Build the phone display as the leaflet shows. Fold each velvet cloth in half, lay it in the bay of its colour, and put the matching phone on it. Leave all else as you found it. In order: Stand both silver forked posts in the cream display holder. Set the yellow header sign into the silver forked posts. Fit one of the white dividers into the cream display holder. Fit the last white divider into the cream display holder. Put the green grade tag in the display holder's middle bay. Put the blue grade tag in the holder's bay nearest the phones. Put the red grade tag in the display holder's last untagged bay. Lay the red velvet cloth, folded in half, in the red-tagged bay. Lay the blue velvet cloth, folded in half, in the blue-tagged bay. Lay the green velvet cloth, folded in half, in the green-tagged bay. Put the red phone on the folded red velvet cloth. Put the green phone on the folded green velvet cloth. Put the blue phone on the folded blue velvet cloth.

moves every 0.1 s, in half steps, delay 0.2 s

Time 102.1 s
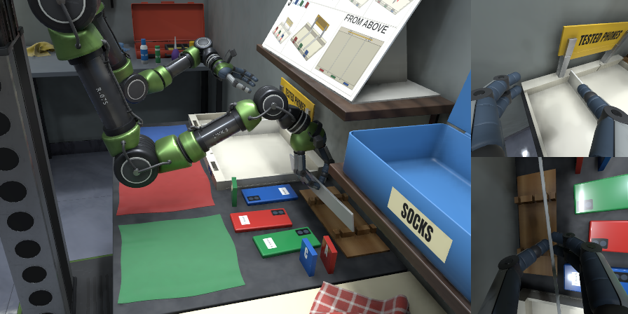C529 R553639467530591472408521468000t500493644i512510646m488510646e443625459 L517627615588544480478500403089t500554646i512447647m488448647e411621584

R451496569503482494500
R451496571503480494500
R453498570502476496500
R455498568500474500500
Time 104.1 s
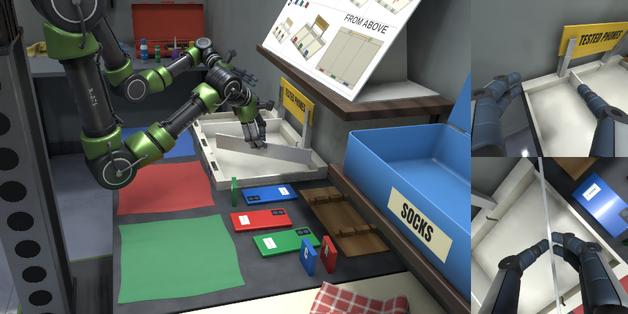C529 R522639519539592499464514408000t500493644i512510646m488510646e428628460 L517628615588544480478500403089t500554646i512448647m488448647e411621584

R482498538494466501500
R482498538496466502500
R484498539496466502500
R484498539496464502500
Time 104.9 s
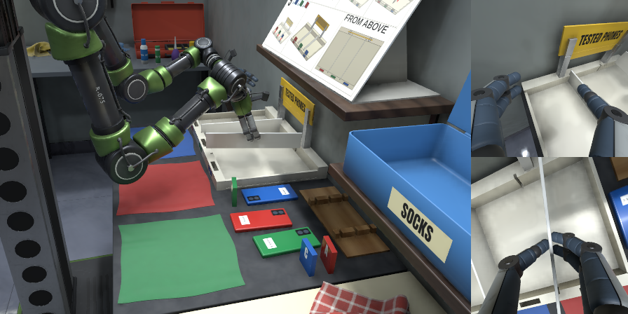C529 R517639532536593508502508400000t500493644i512510646m488510646e433626465 L517628615588544480478500403089t500554646i512448647m488448647e411621584

R500500522500476500500
R502500518500480500500
R503500512500484500500
R501500508500488500500
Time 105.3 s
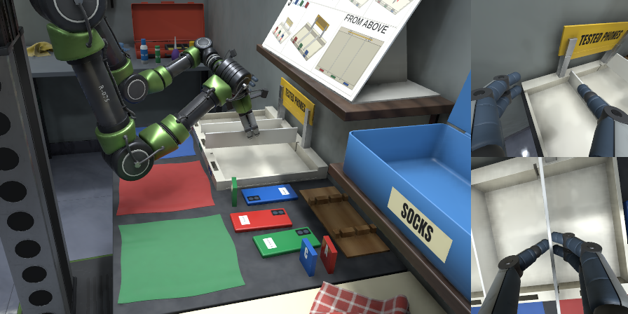C529 R516639537534593512518506402000t500493644i512510646m488510646e436626467 L517628615588544480478500403089t500554646i512448647m488448647e411621584

R502500504
hold
hold
hold
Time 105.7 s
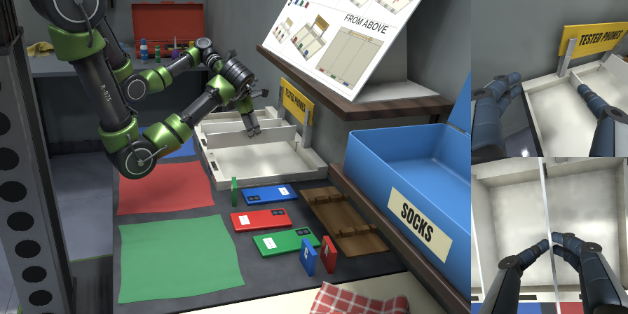C529 R516640539534593514525506403000t500493644i512510646m488510646e438625468 L517628615588544480478500403089t500554646i512447647m488448647e411621584

R500498500
R502498500496500500500
R506498503492502499500
R510498503488502497500t500510496i500488495m500489495
R512498503486504497500
R512500505486504497500
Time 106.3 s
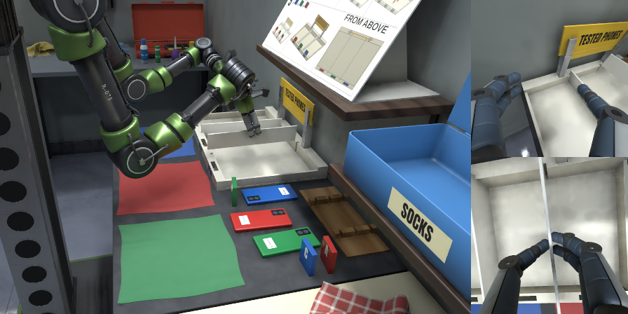C529 R517640540534593512525504403000t500493644i512510646m488510646e439625469 L517628615588544480478500403089t500554646i512448647m488448647e411621584

R510500503488504497500
R508498503490502497500
hold
hold
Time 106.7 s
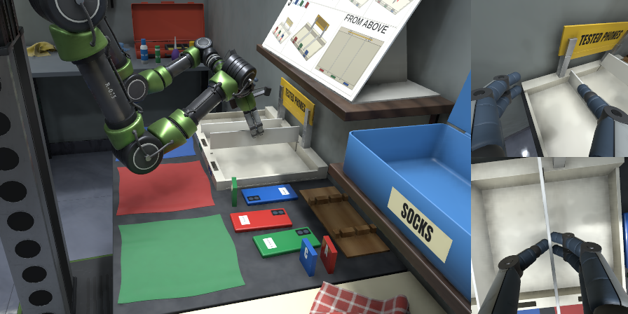C529 R519640540535593504522496403000t500492645i512509646m488510646e442624472 L517628615588544480478500403089t500554646i512447647m488448647e411621584

hold
hold
R500502498
R500504498
R500508498
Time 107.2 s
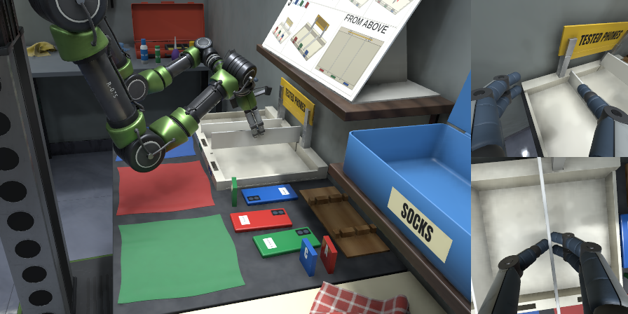C529 R520640541536593502522493403000t500492645i512509646m488510646e442623473 L517628615588544480478500403089t500554646i512448647m488448647e411621584

R498506498
R498506498
R498506498
R498506498
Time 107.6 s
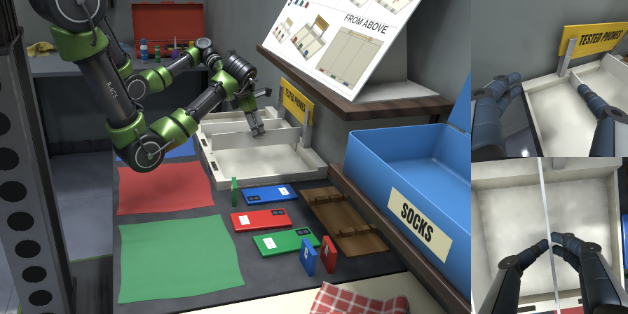C529 R520641541536593502522493403000t500492645i512509646m488510646e442623473 L517628615588544480478500403089t500554646i512448647m488448647e411621584

R500506498
hold
hold
hold
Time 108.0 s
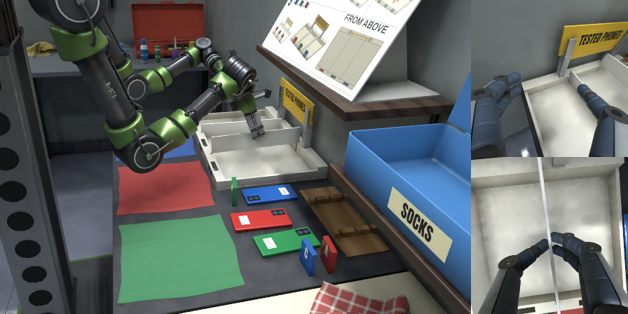C529 R520642540536593502522493403000t500492645i512509646m488510646e442623473 L516628615588544480478500403089t500554646i512447647m488448647e411621584

R500500498500502500500
R500500498500504500500
R498500498
R498500498500504500500
R498498498500504500500
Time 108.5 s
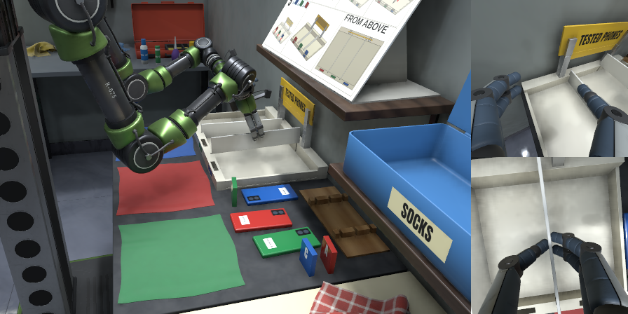C529 R520643540536593502521493403000t500492645i512509646m488510646e441624473 L516628615588544480478500403089t500554646i512448647m488448647e411621584

R498498498500506500500
hold
R496498500500504500500
hold
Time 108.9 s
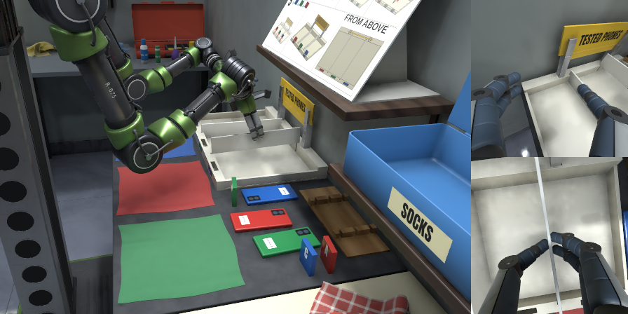C529 R520643540536593501519493402000t500492645i512509646m488510646e441624473 L517628615588544480478500403089t500554646i512447647m488448647e411621584

hold
hold
hold
hold
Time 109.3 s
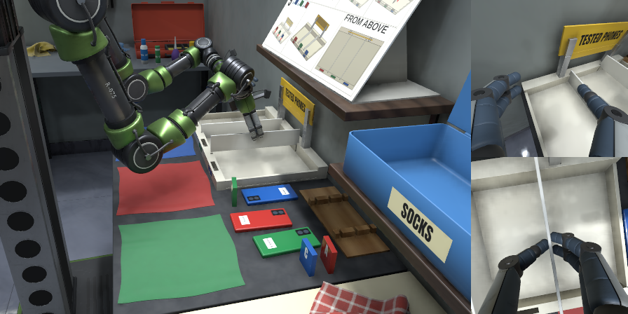C529 R519643541536593500517493402000t500492645i512509646m488510646e441624473 L517628615588544480478500403089t500554646i512448647m488448647e411621584

hold
hold
R500498496
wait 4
R500502498
R500504498500498500500
R500508498
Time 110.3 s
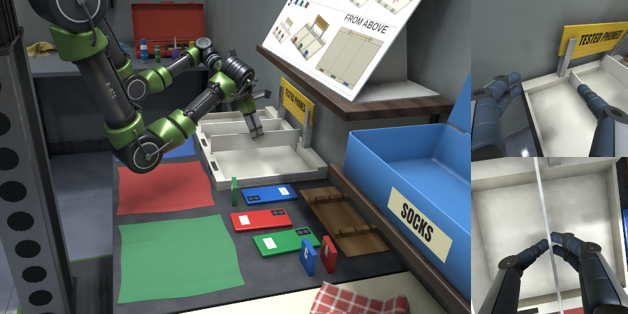C529 R520643540536593500517493402000t500492645i512509646m488510646e441624473 L517628615588544480478500403089t500554646i512448647m488448647e411621584

R500508498
R500508498
R500506498
R498506498
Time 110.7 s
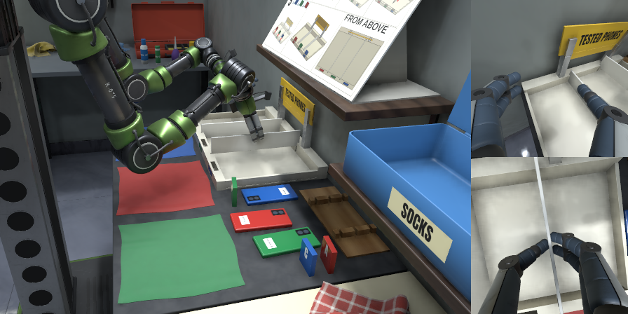C529 R520644540536593500518493402000t500492645i512509646m488510646e441624473 L517628615588544480478500403089t500554646i512448647m488448647e411621584

R498504498
R498504498
hold
hold
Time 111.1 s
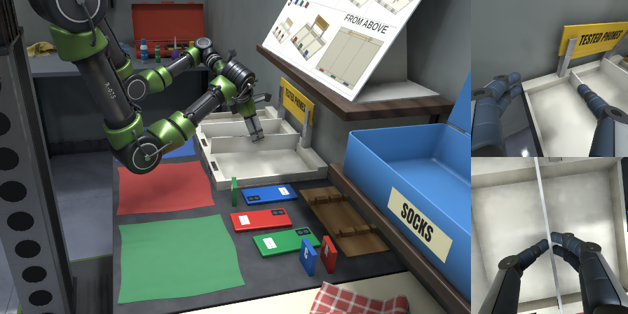C529 R520645540536593500518493402000t500492645i512509646m488510646e441624472 L517628615588544480478500403089t500554646i512447647m488448647e411621584

hold
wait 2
R500498500500502500500
R498498500500504500500
hold
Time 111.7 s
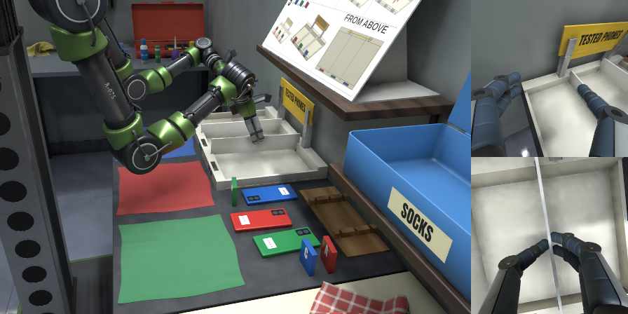C529 R520646540536593500518493402000t500492645i512509646m488510646e440624472 L517628615588544480478500403089t500554646i512447647m488448647e411621584

R498498500
R498498500500502500500
hold
hold
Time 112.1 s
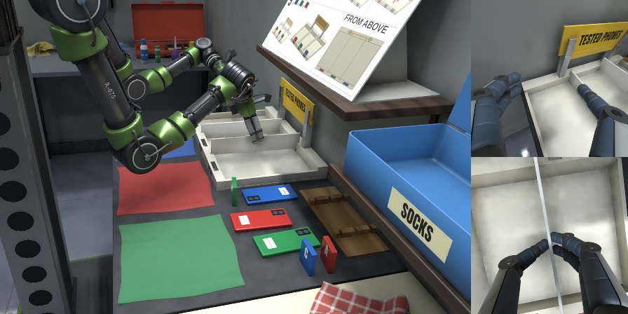C529 R520646541536593500517493402000t500492645i512509646m488510646e440624472 L517628615588544480478500403089t500554646i512447647m488448647e411621584

R500502498
hold
R498504498502498500500
R498502498
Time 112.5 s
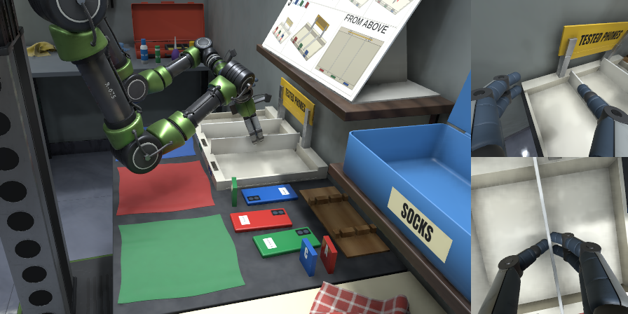C529 R520646541536593499516493402000t500492645i512508646m488510646e440624472 L517628615588544480478500403089t500554646i512448647m488448647e411621584

hold
hold
hold
R498502498500498500500
R498506496500496500500
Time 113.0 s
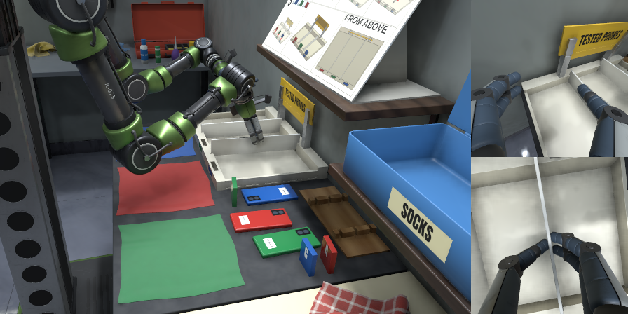C529 R520647541536593500517494402000t500492645i512509646m488510646e440624472 L517628615588544480478500403089t500554646i512448647m488448647e411621584

R498510496500494500500
R498512496500494500500
R498512498
R498512498
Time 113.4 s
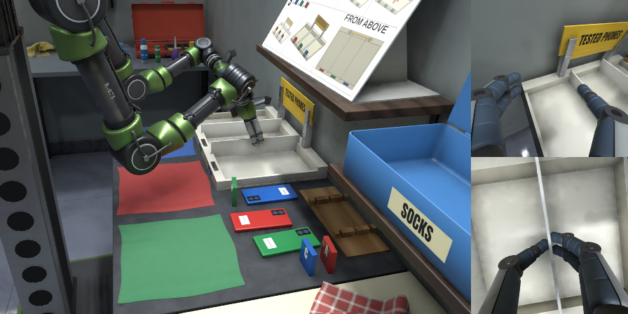C529 R520648541535593501519494402000t500492645i512509646m488510646e440624472 L517628615588544480478500403089t500554646i512447647m488448647e411621584

R498510498
R498508498
R498506498
R498506498
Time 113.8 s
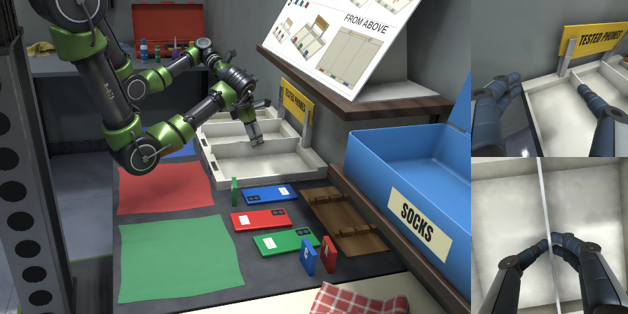C529 R520650540536593501521494402000t500492645i512509646m488510646e440624471 L517628615588544480478500403089t500554646i512447647m488448647e411621584

R498508498
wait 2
R498502496
R498498496t500508497i500492496m500492497
Rt500503499i500497499m500497499
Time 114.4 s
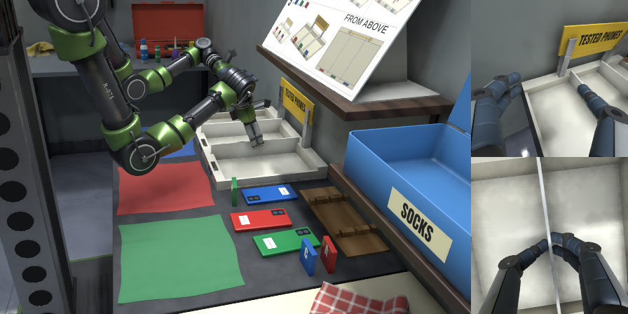C529 R520650541536593502521494402000t500492645i512509646m488510646e439624471 L516628615588544480478500403089t500554646i512448647m488448647e411621584

R498498498t500499500i500501500m500501500
Rt500498500i500502500m500502500 L498498498
Rt500497500i500503500m500503500
Rt500496500i500504500m500504500
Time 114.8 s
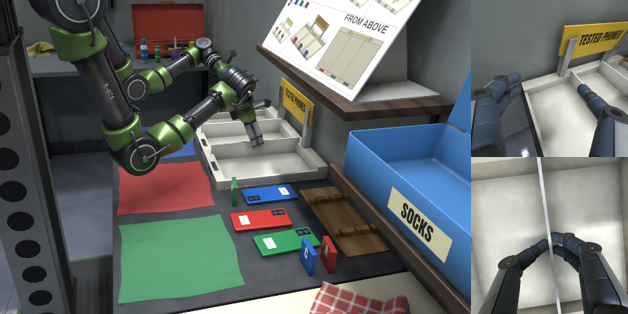C529 R520650540536593501521494402003t500491645i512510646m488511646e440624471 L517628615588544480478500403089t500554646i512447647m488448647e411621584

Rt500489500i500509500m500508500
Ri500507500m500506500
hold
Rm500502500
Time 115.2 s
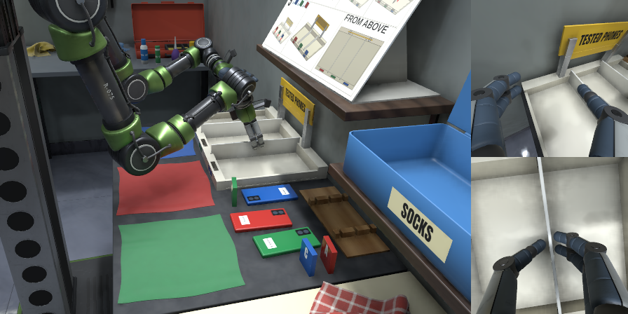C529 R520650540535594501521494402016t500483645i512516646m488517646e440624471 L517628615588544480478500403089t500554646i512447647m488448647e411621584

hold
hold
R498490498t500499500i500502500m500502500
R498478498t500497500i500504500m500504500
R498464498
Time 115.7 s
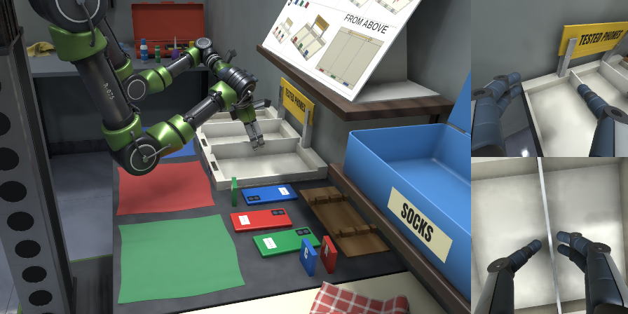C529 R520650540535594501521494402023t500479645i512519646m488520646e440624471 L517628615588544480478500403089t500554646i512447647m488448647e411621584

R498452496500500498500t500495500i500505500m500505500
R493444485500500496500t500495500i500504500m500504500
R489440471503500492500t500495500i500504500m500504500
R481456448503502486500t500496500i500504500m500504500
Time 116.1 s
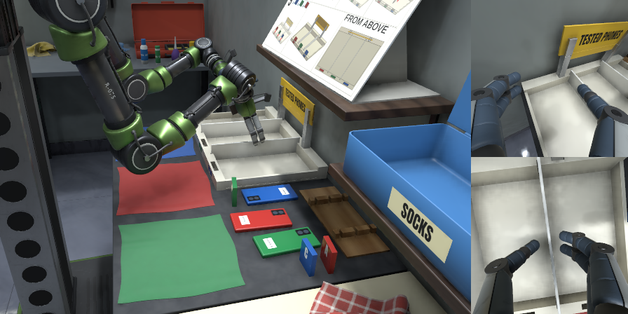C529 R520644540536593501521494402033t500475645i512524646m488524646e441624472 L517628615588544480478500403089t500554646i512448647m488448647e411621584

R475476431506504482500t500496500i500505500m500505500
R470492419506504480500t500496500i500505500m500505500
R468496416506504479500t500496500i500505500m500504500
R468498416506504479500t500496500i500504500m500504500
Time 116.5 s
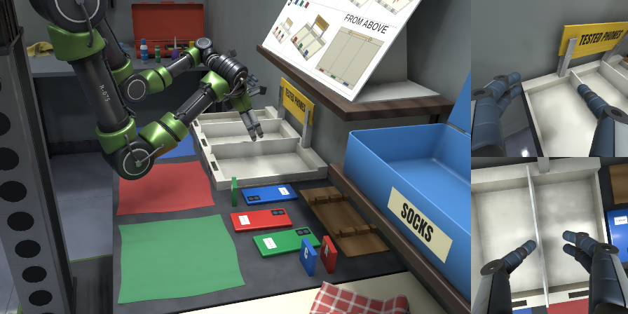C529 R517637532543590503519494402043t500469645i512529646m488530646e436625468 L517628615588544480478500403089t500554646i512447647m488448647e411621584

R470498417506504479500t500496500i500504500m500504500
R470498417506504479500t500496500i500504500m500504500
R470498417506504477500t500496500i500504500m500504500
R468498416504504476500t500496500i500505500m500505500
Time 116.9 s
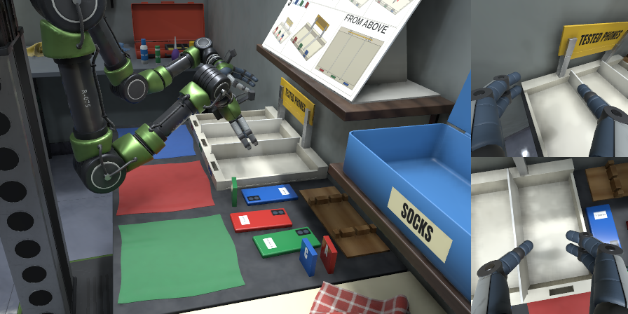C529 R512637518554584506517496401052t500465645i512534646m488534646e422628457 L517628615588544480478500403089t500554646i512448647m488448647e411621584

R468500416504504476500t500496500
R468500416506506479500t500495500i500505500m500505500
R468500416506506479500
R470500417506506479500t500495500i500505500m500505500
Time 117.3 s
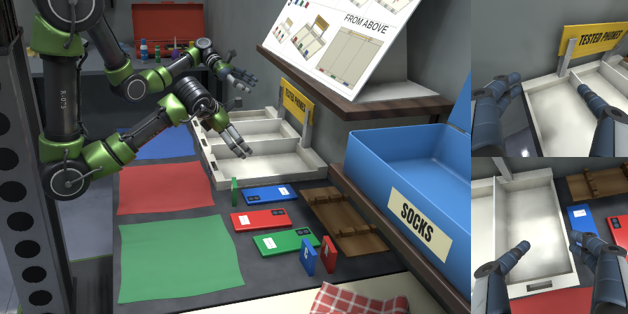C529 R507637505564576507514497401062t500460645i512539646m488539646e405627447 L517628615588544480478500403089t500554646i512447647m488448647e411621584

R472502417506504477500
R474510417504506478500m500503500
R478518419504508478500
R485528428502508482500
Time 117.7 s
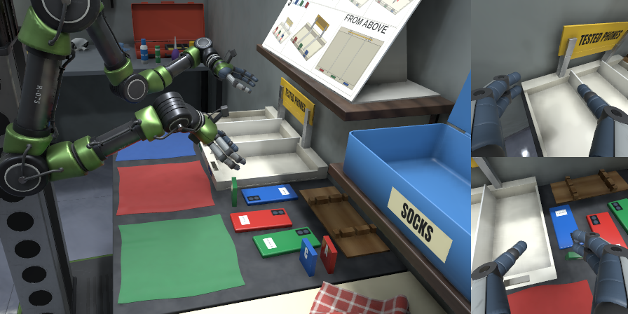C529 R502637491574567508511500401072t500455645i512544646m488544646e386622443 L517628615588544480478500403089t500554646i512448647m488448647e411621584

R491528447501506486500
R495518469
hold
hold
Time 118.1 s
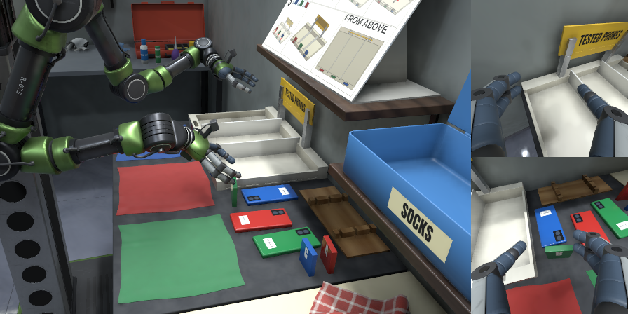C529 R500641480580560506508500400073t500454645i512544646m488545646e372616448 L516628615588544480478500403089t500554646i512448647m488448647e411621584

hold
R498500498
hold
L492498499t500498500i500502500m500501500
L480498502500498504500t500495500i500504500m500504500
L461496506499494510500t500499500i500501500m500501500
